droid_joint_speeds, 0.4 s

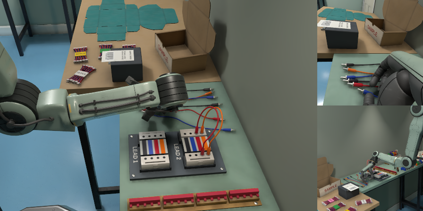R joints -4 6 91 43 -92 -45, 460 195 13, -37 20 -91, 48 88 0, 7, tips 22 38 129, 24 75 131, 8 52 89, -13 49 80. Torso joints 676. Base. Camera 416 -525 633, 8 77 -64, 100 -9 1

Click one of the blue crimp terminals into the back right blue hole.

[-0.03, 0.01, -0.06, 0.00, 0.00, -0.07, 0.94, 0.000, 0.000, 0.000, 0.000, 0.000, 0.000, 0.000, 0.000, 0.000, 0.000, 0.000, 0.000, 0.000, 0.000, 0.000, 0.000]
